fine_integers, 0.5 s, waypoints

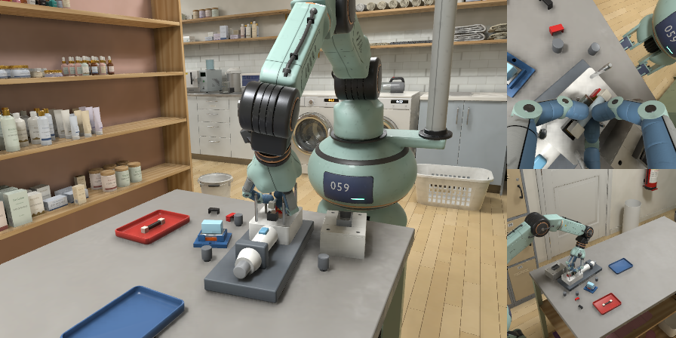R 471 -27 888, -58 -24 -78, -46 89 6, 6, tips 0 -12 133, 8 4 131, -10 6 133. Base. Camera 1120 284 1145, -84 -47 -26, -48 88 -3
47090,-2686,88809,6070,-23926,1309,643,0,-1221,13254,832,449,13144,-1011,642,13266,0,0,0

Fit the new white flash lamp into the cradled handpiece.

47094,-2641,88402,5905,-23463,1522,0,0,-621,12778,732,449,13044,-512,-68,12690,3,27,-3
